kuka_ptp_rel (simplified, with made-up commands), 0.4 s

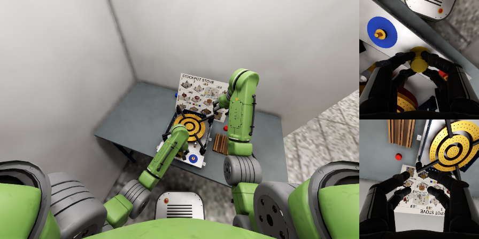R joints 4 -17 84 60 121 147 31, 530 -230 317, 27 -2 -96, 7 100 0, 34, tips 18 -25 146, 18 25 146, -18 25 146, -18 -25 146. L joints -33 -19 46 73 44 -125 2, 384 -3 71, 0 -1 -100, -26 97 -1, 8, tips 21 10 143, 18 -14 145, -18 -12 145, -18 13 145. Torso joints 826. Base. Head 0 55. Camera 103 0 842, 57 0 -82, 0 -100 0

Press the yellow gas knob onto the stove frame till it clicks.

R: PTP_REL {A1 -0.01, A2 -0.46, A3 0.11, A4 0.41, A5 0.00, A6 -0.01, A7 0.01}
R: GRIP(34.1)
L: PTP_REL {A1 -0.06, A2 -0.62, A3 0.87, A4 0.45, A5 0.57, A6 -0.99, A7 0.66}
L: GRIP(0.0)
SET_torso({t1 1.0})
SET_base({forward 0.4, left -0.1, turn_left -0.02})
